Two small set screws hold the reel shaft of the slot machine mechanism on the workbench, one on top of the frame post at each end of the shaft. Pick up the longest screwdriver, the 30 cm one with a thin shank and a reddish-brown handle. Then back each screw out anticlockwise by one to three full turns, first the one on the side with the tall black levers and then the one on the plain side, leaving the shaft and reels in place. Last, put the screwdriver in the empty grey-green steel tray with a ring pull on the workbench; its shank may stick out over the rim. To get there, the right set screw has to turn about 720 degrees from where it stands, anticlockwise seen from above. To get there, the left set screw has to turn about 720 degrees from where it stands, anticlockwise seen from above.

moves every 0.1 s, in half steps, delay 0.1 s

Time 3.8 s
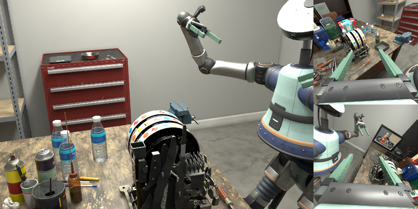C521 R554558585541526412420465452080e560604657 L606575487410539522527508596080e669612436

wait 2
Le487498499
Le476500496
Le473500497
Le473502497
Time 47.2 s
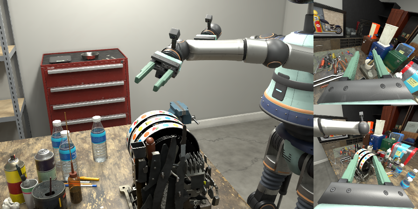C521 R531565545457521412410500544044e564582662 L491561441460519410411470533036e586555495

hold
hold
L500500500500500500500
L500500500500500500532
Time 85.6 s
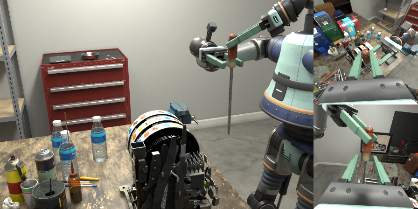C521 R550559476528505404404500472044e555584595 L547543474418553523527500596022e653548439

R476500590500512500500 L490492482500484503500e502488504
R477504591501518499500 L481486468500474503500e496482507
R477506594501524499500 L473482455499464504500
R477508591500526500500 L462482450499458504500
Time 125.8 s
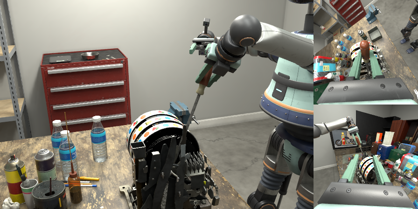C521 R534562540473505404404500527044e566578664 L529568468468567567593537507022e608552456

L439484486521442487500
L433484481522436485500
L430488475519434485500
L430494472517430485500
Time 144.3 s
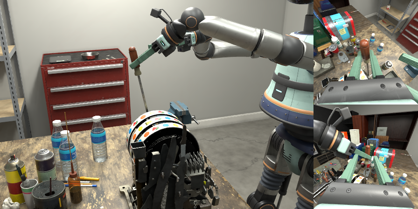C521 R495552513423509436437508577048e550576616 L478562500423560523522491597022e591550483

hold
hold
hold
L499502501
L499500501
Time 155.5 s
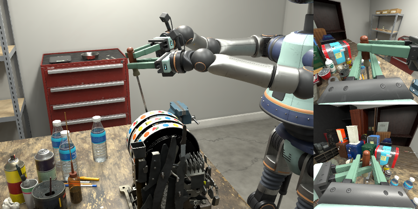C521 R476555500424515437438511577033e553570598 L476562500409512541539487591022e599569462

hold
hold
R499502499500502500467 L500506503497494497500
R497502500500504500500 L501508501496488499500
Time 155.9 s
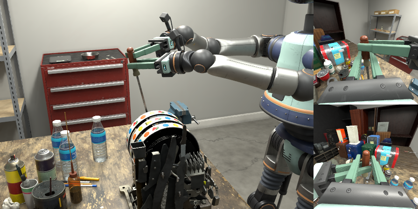C521 R476555500424515437438511577033e553570598 L476562500410512542541487590022e598570463

L504508501
R503500500
R500504500
R501506499 L501510501
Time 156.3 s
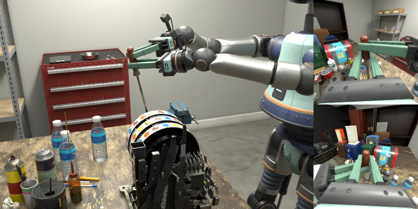C521 R476556501423515438439511578022e554570598 L476562500408512537535488593022e600566461

R501508499
hold
hold
R500508500500494497500 L499512504497494494500
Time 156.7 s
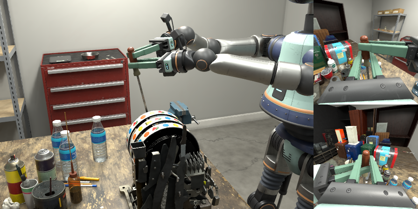C521 R476556501423515438439510578022e553570598 L476562500408512537535489593022e600566461

R501508499497488497500 L499514504496490496500e506440505
R501508499497486497500 L502516504496490496500e506450505
R504508496497486497500 L503518503494490495500e506486500
R503508494497486497500 L503514500496488496500e500510497
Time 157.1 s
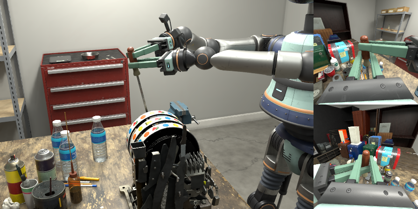C521 R476556501427514433434511574022e553571600 L476561500406513530529490595022e601557462

R503508494497486497500 L501514501497488497500e497518497
R503506497496486499500e496514507 L501512501496488499500
R503508497494486497500 L501510501496488499500
R501508496496486496500 L500510500496488499500
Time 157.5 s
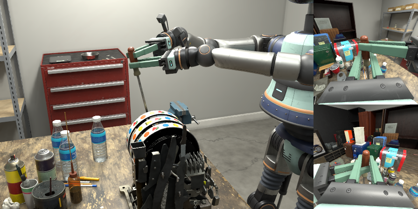C521 R477556501434512426427512567022e552572603 L477561500403514520520492598022e600560462

R500506497496486496500e499508504 L500510500496488499500
R503508497497486497500 L500508500496488499500
R501506499496486499500 L500508500496488499500
R503506497496478499500 L501508499494480500500
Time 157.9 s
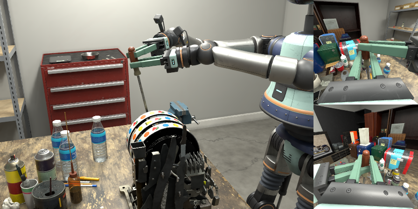C521 R477556501441511420421514560022e552573604 L477562500402515511510495599022e599563463

R508506497494470500500 L506506497493470502500
R511504497493464502500 L508504497492464503500
R514504497492462503500 L513504495492462503500
R517502497492462503500 L513504495492464503500
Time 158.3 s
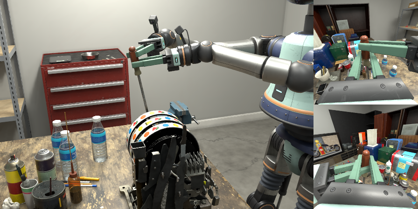C521 R478556502457507410411515544023e552575602 L478562500401513492492498600023e596565467

R513502495493474502500 L507504496496476502500
R508504494497488500500 L504506496497488500500
R507504496
hold
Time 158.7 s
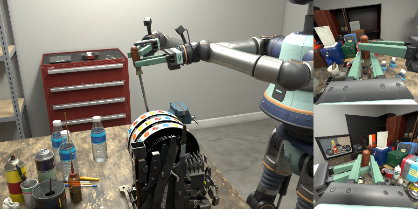C521 R480555501473503404405515527024e554573596 L479561499404511476475501597024e593566471

hold
R500504500503510497500 L499506501500510497500e508496486
R500506500504522498500 L500506503503524497500
R504506501504528498500e489522547 L502506504503530500500
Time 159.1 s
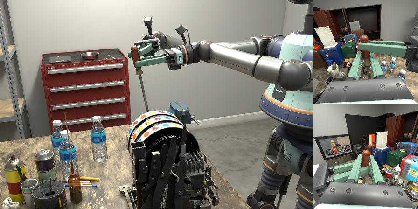C521 R480555501469503405406515531024e553575598 L479561499403511478478501598024e594565470

R506506503504528498500 L503506506503530500500
R504508501504526498500e494498527 L500506506503530497500e520514473
R503506500504524498500 L500506506503530497500
R506506500501508499500 L500506503500510500500
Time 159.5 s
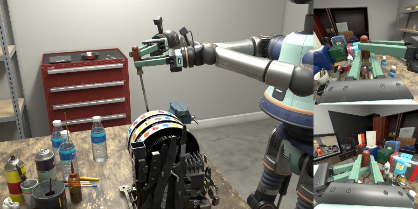C521 R480555502449506414415512551024e551576607 L480561500401510500500498600024e598568463

R506506500497486497500 L499506501496486499500e490498513
R500506503496472496500 L494506503493472499500e480488527
R500504500497470497500 L497506500493468499500e478482532
R504504496496470499500 L498506496494468500500e477476536
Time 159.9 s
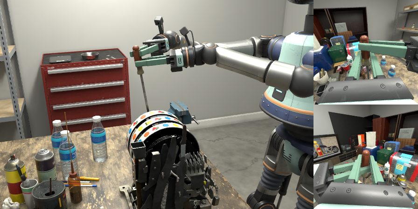C521 R480555503454504411412513546024e551577607 L480561501401510496496500600024e597567464

R506504497494468500500 L501506496494468500500e480466539
R506502497494470500500 L501506496494470500500e480466542
R506504497496478499500 L501506496494478500500
hold
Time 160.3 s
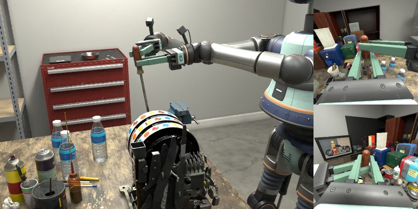C521 R481555503474500404405514526024e553576599 L480561501404509475475503597024e593561472

R507504496
hold
R504504498
hold
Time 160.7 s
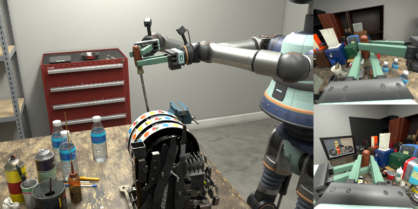C521 R481555503477500403404514523024e554575597 L480561501405508471471504596024e593560473

R503506500501500499500 L499506499500502497500
R501508501501502499500 L499506499500506497516
R503508503
hold
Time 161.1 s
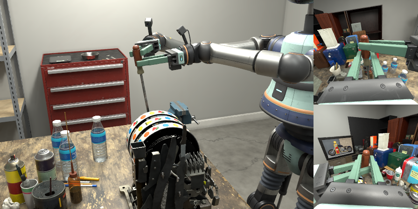C521 R481555503475500403404514525024e553576599 L480561500404509473474504596031e593561472

hold
L500498500496504499500
L499494501477524495500
L499490501457542490500
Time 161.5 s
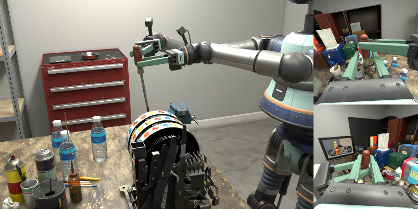C521 R482555503475499403404514525024e553576599 L480561501403509476477507597040e593560472

L501492501449546490500e538460459
L500496503453538494500
R500508500500498497500 L500498503472520498500
L499500499490506499500
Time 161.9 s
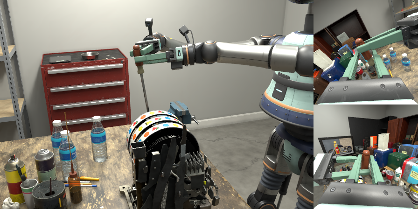C521 R482555503475499403404513525024e553576599 L480559501401511502506541591040e600554464

hold
L499500499
hold
L500500503
L500500503500500500460
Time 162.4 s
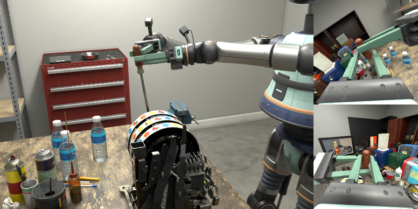C521 R481555503475499403404514525024e553576599 L480559501401511503507542590040e601553464

hold
hold
L499500499
R501508499501500499500
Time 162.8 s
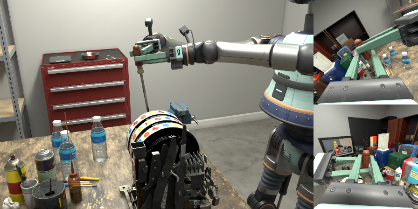C521 R481555503475499403404514525024e553576599 L480559502401511503507542591033e601553464

R499506499503506497500 L499500499500508500500
R499506499503512497500 L499502499500516500500
R501504499504516498500 L500502500500518500500
R503504500503516500500 L501502501497518500500
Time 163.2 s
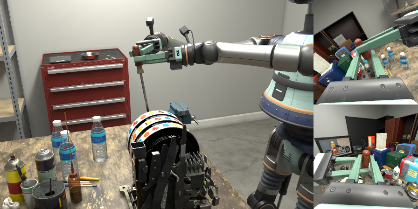C521 R481555503469500405406514530024e553578602 L480559502401511509512540591032e602553463

R503504500501508499500
hold
hold
L500500497497502500500
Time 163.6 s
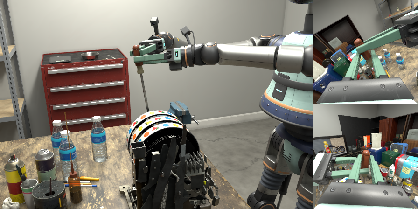C521 R481555504462501408408513538024e552579606 L480559502402511516519540590032e603553461

hold
hold
R503502497501502499500 L499500499494504500500
R503502497501504499500 L500500500494508500500
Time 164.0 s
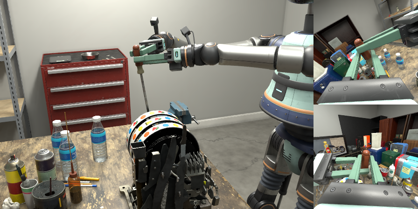C521 R481555503462502408409513538024e552579606 L480559502402511516519539590032e603553461

R503502497501502499500
hold
hold
R503502497501500499500 L500500500493504502500
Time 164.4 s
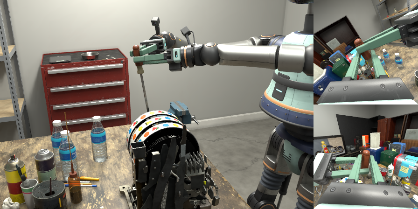C521 R481555503459502409410513541024e551578607 L480559502403511519522540589032e603553461

R503502497501502499500
hold
hold
R501500499500496500500 L497504500496498502500
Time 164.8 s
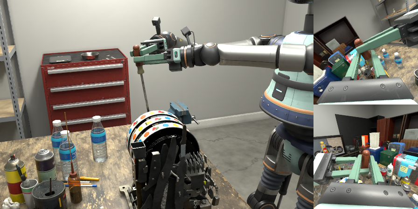C521 R481555503458502409410513542024e551578608 L480559502403511521523540589032e604552461

R503500497500494500516 L499506499497496500500
R503500497500494500500 L499506499499496501500
hold
hold
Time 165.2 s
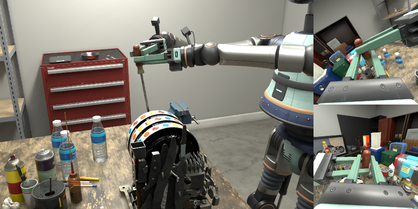C521 R482555503461502408409514539033e552578607 L480559502402511519522540589032e603553461

R497500500498502496500
R497500500494510480500 L498508496496494499500
R497502500489518465500e495484517 L498506496494490500500
R497502500485520455500e499496507 L498506496494488500500
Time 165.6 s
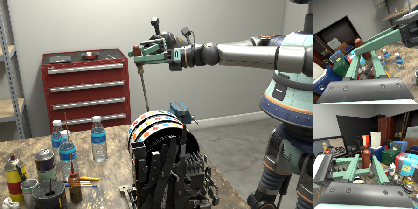C521 R481555503458503409411520541040e551578608 L480559502402511517520540589031e603553461

R497502497482522452500e501508490 L497506494494488500500
R496504496482522455500 L497506494496488502500
R496502499487514474500 L498506496496492502500
R497502500495506490500 L498506496
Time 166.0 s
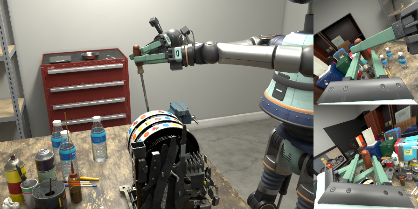C521 R481555503446507416430551550040e551578607 L480559502401511510514541590031e602554462

hold
R499500499
hold
R497504500
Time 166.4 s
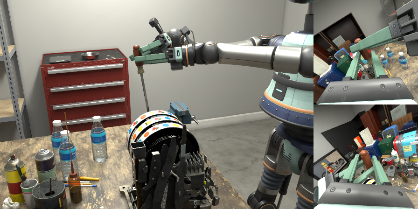C521 R480556503444508418434555551040e552578607 L480559502401511509513541590031e602554462

R497506500500500500460
hold
hold
hold
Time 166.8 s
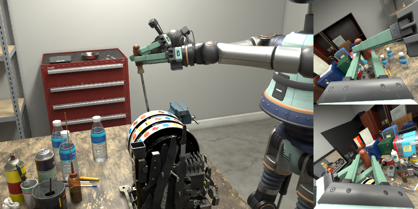C521 R480556503444508418434555551033e552579607 L480559502401511509513541590031e602554462

hold
R501502499
R501504499498498496500
hold
hold
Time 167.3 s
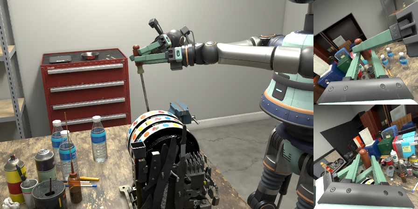C521 R480556503443508418433554551032e552579607 L480559503401511509513541590031e601554462

hold
R503504497e500496508
Re495474514
R503506497e495462523
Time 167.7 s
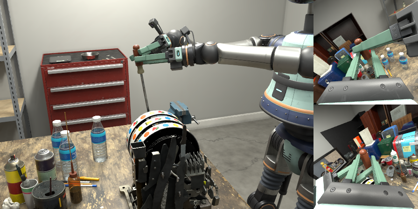C521 R480556504443508418433554551032e551578607 L480559503401511509512542590031e601555462

Re498458520 Le500500500
Re498456514 L498508493496498499500
R503506494e502454513
R504508496e503454511
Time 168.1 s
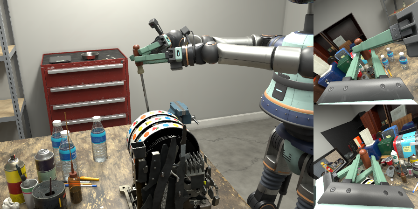C521 R480556504443507418433554551032e551569611 L480559502401511509512542590031e601555462

Re504456507
Re506458503
Re507458501
Re507462498
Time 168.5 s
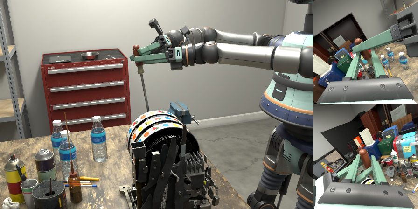C521 R480556504443507418433554551032e552560613 L480559503401511509512542590031e602555462

R504510496e508466497
Re507474496
hold
Re506482497
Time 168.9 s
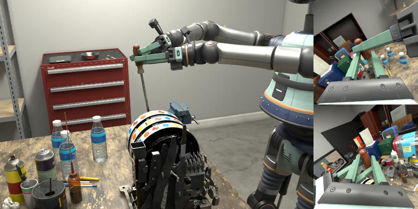C521 R480556504443507418433554551032e553553612 L480559502401511509512542590031e601555462

R504510496500498494500
hold
hold
R504512496e504484496
